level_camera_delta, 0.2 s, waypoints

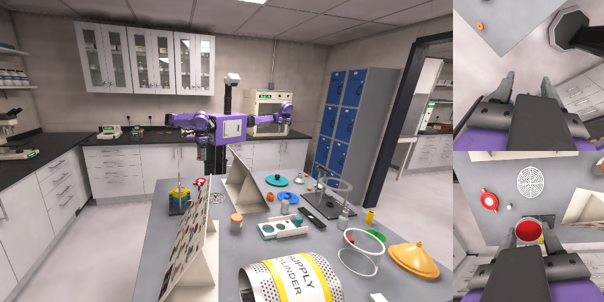R -129 374 1009, 1 100 0, 38 0 -92, 55. L 489 334 1545, 0 100 0, -83 0 55, 58. Base. Camera 646, 1 32 95, 100 -4 0

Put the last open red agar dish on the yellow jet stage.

R446522461500508500496 L500500500 B500500500
